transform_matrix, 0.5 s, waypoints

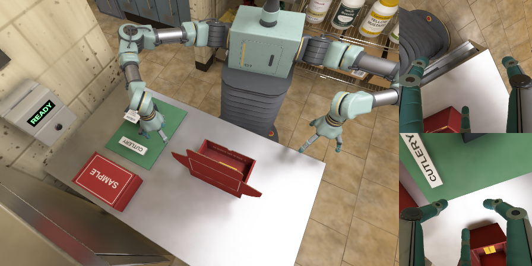R 506 -336 129, 0 4 -100, -50 86 3, 76, tips 0 -46 146, 40 23 147, -40 23 146. L 350 308 130, 4 0 -100, 21 98 1, 142, tips 0 82 147, 71 -41 147, -71 -41 147. Base. Camera 877 39 985, -44 -21 -88, -32 95 -7
right matrix: -0.865 -0.501 0.004 0.506 -0.501 0.865 0.037 -0.336 -0.022 0.030 -0.999 0.129; gripper: 0.076; thumb: 0.000 -0.046 0.146; index: 0.040 0.023 0.147; middle: -0.040 0.023 0.146
left matrix: -0.978 0.206 0.035 0.350 0.206 0.979 -0.001 0.308 -0.035 0.007 -0.999 0.130; gripper: 0.142; thumb: 0.000 0.082 0.147; index: 0.071 -0.041 0.147; middle: -0.071 -0.041 0.147
base: 0.000 0.000 0.000

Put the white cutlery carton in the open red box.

right matrix: -0.938 -0.347 0.006 0.562 -0.347 0.938 0.003 -0.483 -0.007 0.000 -1.000 0.095; thumb: 0.000 -0.045 0.147
left matrix: -0.978 0.206 0.035 0.350 0.206 0.979 -0.001 0.307 -0.035 0.006 -0.999 0.130; thumb: 0.000 0.081 0.147
base: 0.000 0.000 -0.001
